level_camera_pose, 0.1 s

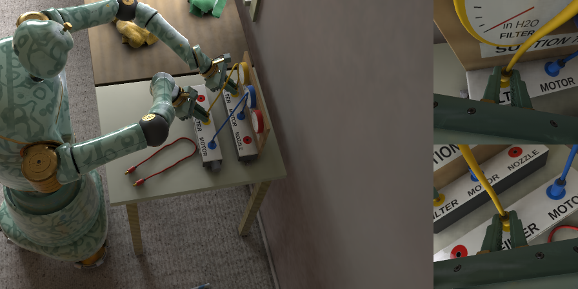R 98 1578 949, 74 66 -13, -18 0 -98, 13. L 205 1576 1073, 74 66 -13, -18 1 -98, 15. Base. Camera 1652, 8 88 47, 100 -9 0
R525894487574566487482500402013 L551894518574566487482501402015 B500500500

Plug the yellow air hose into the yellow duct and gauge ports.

R525897487572568487482501402000 L551897518572568487481501402000
